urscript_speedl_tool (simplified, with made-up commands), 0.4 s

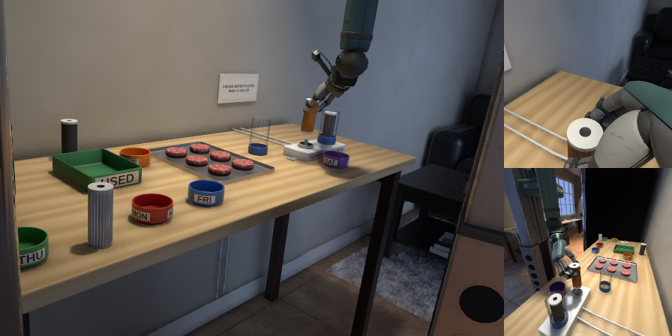R 199 208 1333, -54 77 34, 54 0 84, 32, tips 15 23 124, 21 68 125, 4 70 125. Camera 361, 3 30 95, 99 -11 0

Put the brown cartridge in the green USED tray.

speedl(in_tool([0.076, -0.137, -0.004, 0.16, 0.00, -0.19]), a=5)
rq_move(211)
set_thumb([0.000, 0.000, 0.000])
set_index([0.000, 0.000, 0.000])
set_middle([0.000, 0.000, 0.000])
